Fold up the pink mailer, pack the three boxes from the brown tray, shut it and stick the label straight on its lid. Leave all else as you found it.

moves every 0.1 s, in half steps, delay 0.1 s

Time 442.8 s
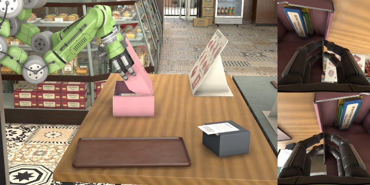C515 R489600679555584499508496600000t519495645i518507645m482507645r482495645e393595660 L489601734555583500493505600000t519504646i518492646m482493646r482505645e385582754

R476542500500500462500 L476538500500500464500
R478544500500500462500 L478538500500498462500
R482544498500500462500 L480540500500498462500
R486538500500498470500 L484532500500500468500
R492522500500498484500 L492516500
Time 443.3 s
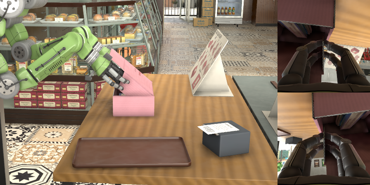C515 R484610679579561499506493600000t519495645i518507645m482507645r482495645e369603651 L484611734579561500495507600000t519504646i518492646m482493646r482505645e364590762

hold
hold
hold
hold
hold
L502498498
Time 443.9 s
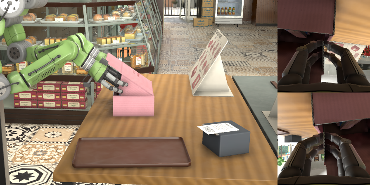C515 R484611679582557500505493600000t519495645i518507645m482507645r482495645e367603650 L484612734582558500495507600000t519504646i518492646m482493646r482505645e363590763

hold
Rt499532477m501456464 Lt499467476i500546461r500458465
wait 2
Rt500519489i500472483m500472484r500528483
Rt500502499i500497499m500497499r500503499
Rt500499500i500501500m500501500r500499500
R500504500t500499500i500501500m500501500r500499500
Rt500499499i500501499m500501499r500499499
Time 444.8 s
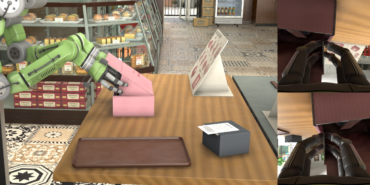C515 R484611679582557500506493600001t518493646i518509646m482509646r482492646e367603650 L484612734582558500495507600000t518504646i518492646m482494646r482505645e363591762

Rt500498499i500502499m500501499r500499499
Rt500492500i500509500m500508500r500491500 L500500500
Rt501486500i500512501m500512500r500485500
Rt501485501m500510501r500486501
Rr500493501
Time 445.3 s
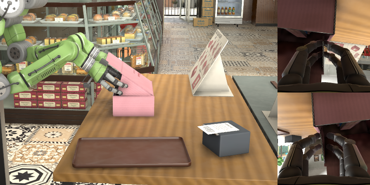C515 R484611679582558500505493600024t519479646i518519646m482519646r482480646e367603650 L484611734582558500495507600000t518504646i518492646m482494646r482505645e363590762

Rt500499501
L500500500500500498500
Rt500504500
hold
hold
hold
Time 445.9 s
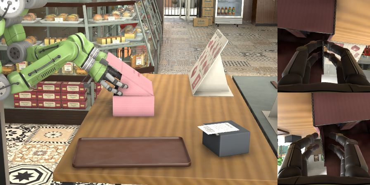C515 R484611679582558500505493600026t519479647i518521646m482520646r482478647e367603650 L484611734582557500495507600000t518504646i518492646m482494646r482505645e363591762

R490492500
R474478500498498500500
R460466494496500502500
R456462482496504502500
R464468464496514502500
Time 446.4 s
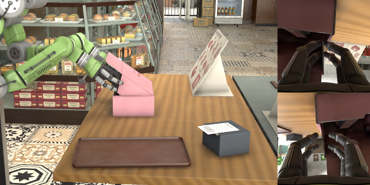C515 R477605677581558498506495600026t519479647i518521646m482520646r482478647e363601647 L484611734582557500495507600000t518504646i518492646m482494646r482505645e363591762

R478482444496524502500
R486484434498530504500
R484476432500532510500
R480458448502526518500
R474440474502514526500
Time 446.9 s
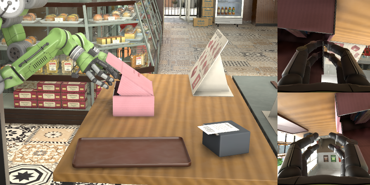C515 R471599661574564479529497596026t519479647i518521646m482521646r482478647e364598649 L484611734582557500495507600000t518504646i518492646m482494646r482505645e363591762

R470430496504502532500
R468426510508498536500
R472432528508492532500
R480450556506482526500
R488468578502474520500
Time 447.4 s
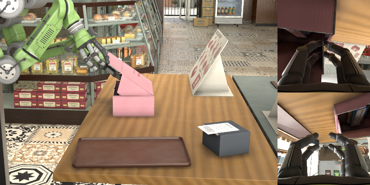C515 R463583667555583486525500597026t519479647i518521646m482521646r482478647e378584655 L484612734582557500495507600000t518504646i518492646m482494646r482505645e363591762

R496480592502470516500e540468516
R500490596502472512500e544480524 Le500500500
R504496600502476512500
R506504598502482512500
R510512598504490514500
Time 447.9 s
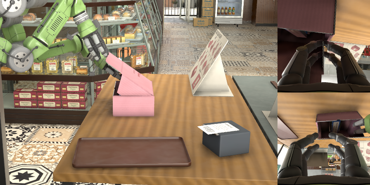C515 R463581692545589498503502600026t519479647i518521646m482521646r482478647e389576661 L484612734582557500495507600000t518504646i518492646m482494646r482505645e363590762

R512514578504496510500
R508508540502498506500
R502502510
hold
hold
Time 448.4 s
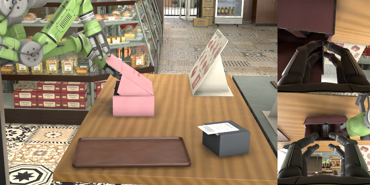C515 R465582703540592499500500600026t519479647i518521646m482521646r482478647e394574666 L484612734582557500496507600000t518504646i518492646m482494646r482505645e363590762

hold
hold
R502502500
hold
R500500498
hold
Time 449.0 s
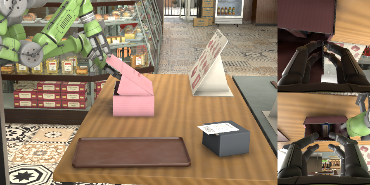C515 R465583703540592500500500600026t519479647i518521646m482521646r482478647e394575666 L484612734582557500495507600000t518504646i518492646m482493646r482505645e363590762

hold
R500508500 Lt500473482i500540470m500539471r500465475
R502516500 Lt500489494i500518491m500517491r500485492
R504520500 Lt500501500i500500501m500500501r500500501
R504518498e504522504 L496498500500500500500t500501500i500499500m500499500r500501500
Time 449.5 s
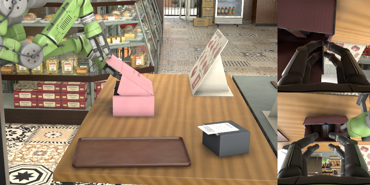C515 R465585703540591500500500600026t519479647i518521646m482521646r482478647e394577666 L484611734582557500495507600000t518505646i518492646m482493646r482506646e363590762

R502512498 L482484500t500501500i500498500m500499500r500501500
Re502504500 L466470502502502502500t500501499i500498499m500499499r500501499e482498512
L458460508504500502500t500504499i500495499m500496499r500504499
L456464520504494502500t500511499i500489500m500489499r500512500
L468474542504482500500t500517500i500485501m500482500r500516501
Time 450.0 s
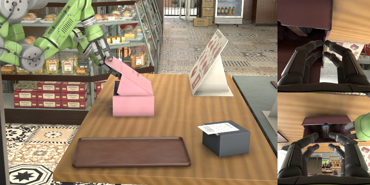C515 R466587703540591500500500600026t519479647i518521646m482521646r482479647e394579667 L478606736581558501495505600006t518510646i518488646m482488647r482510646e358589766

L484488564504470500500t500518500i500482501m500477498r500519501
R500500500 L492494574502466500500t500518500i500481500m500480499r500519500
R500502500 L500494568500468504500t500517500i500480500m500483500r500519500
R492512500 L532492546498478516500t500517500i500480500m500482500r500520500
R486522500500500504500 L566490520494492530500t500513500i500487500m500486500r500514500
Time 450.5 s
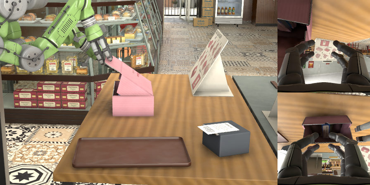C515 R466587703541591500500500600026t519479647i518521646m482521646r482479647e394580666 L475603753577560521471503596060t518538646i518462647m482460646r482537647e360588762

R484526498 L584490506492500538500t500507500m500494500
R484528498500500506500 L586488504490502538500
R484528498 L584488506490502538500m500502501
R484528500500500504500 L584488504490504538500
R484528500500500504500 L584490488490506536500m500501500
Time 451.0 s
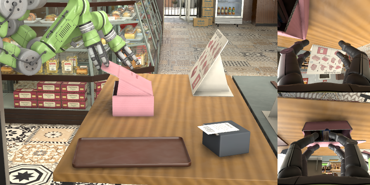C515 R462594703537593499500500600026t519479647i518521646m482521646r482479646e391584664 L496601755552584516470501595079t518547646i518453647m482452647r482547647e398580753

R484528500500500506500m500501500 L582492468492508534500
R486528500500500506500 L568498438494514528500
R486528500 L554502412496518520500
R486530498502500504500e478488480 L544506400498520516500e582496462
R488530498502500506500e482478484 L542508396498520514500e580500456
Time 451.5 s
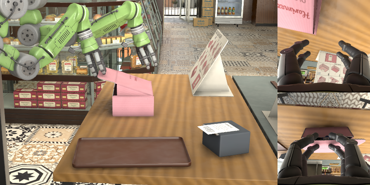C515 R459602703534594499500501600026t519479647i518521646m482521646r482479647e388586662 L515600741530595507481499598079t518547646i518452647m482452646r482547647e427568747

R490530500 L542508396498520512500
R492530500500500504500 L540512400496518512500
R492530500500500504500 L532532410496518510500
R492530500500500504500 L522558424498514508500
R492530500500500504500 L504586454498508504500
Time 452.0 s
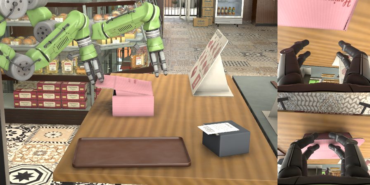C515 R457610703530595499500501600026t519479647i518521646m482521646r482479647e385587660 L525606715518598501498500600079t518547646i518452647m482452646r482547647e442562736

R492528500500500504500 L488594482498504500500
R494518500 L486566498
R496506502r500499500 L492524502
hold
hold
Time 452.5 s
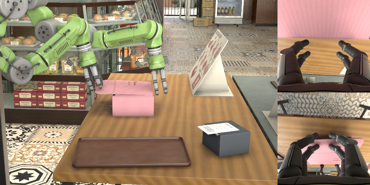C515 R455615703528596499500500600026t519479647i518521646m482521646r482479647e385589659 L524621711517599500501500600079t518547646i518452647m482452646r482547647e440568736

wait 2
L498500502
hold
L496500502
Rm500499500
L498500500
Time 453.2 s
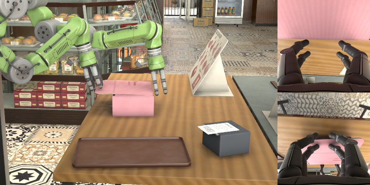C515 R456615703528596499500500600026t519479647i518521646m482521646r482479646e385589659 L524621712517598500500500600079t518547646i518452647m482452646r482547647e440568736

hold
R496506500500500492500 L498498500
R492518502500498480500m500500501 L494498502
R490524502500498470500 L492498502
R492526502500498466500 L492498502
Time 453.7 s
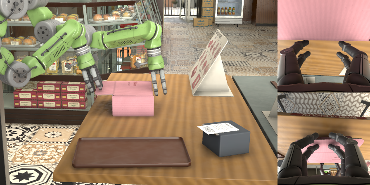C515 R455618703540592500500501600026t519479647i518521646m482520647r482479646e380594655 L523621712517598500500500600079t518547646i518452647m482452646r482547647e439569736

R494528500500500466500 L492498502
R496530500500500466500m500502500 L494498504500498500500
R500530500500500466500 L494498504
R502532500500500466500 L494500502
R504532500500500466500m500503501 L494500502
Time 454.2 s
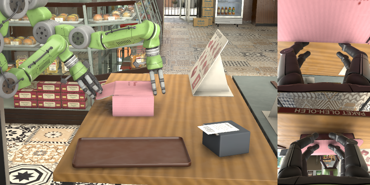C515 R456624703567574500500501600026t519479647i518521646m482520646r482479646e372600643 L522621712518598500500500600079t518547646i518452647m482452646r482547647e438569736

R506532500500500468500r500500501 L492500502
R512518502500500476500 L492500504
R520492502500498488500
R524468502 Lt500501500
R518456502500500500500
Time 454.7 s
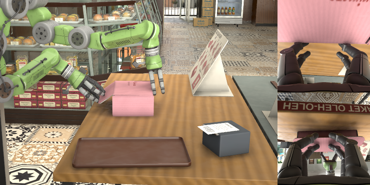C515 R459625703578562501499500600026t519479647i518521646m482521646r482480647e371601639 L521621713518598500499500600079t518547646i518452647m482452646r482547647e437570737

R518448502t499500500i500500501m500502501
R520448500
R522450500 Lt501500500
R524452502
R530460502500502502500t499499500r500498501
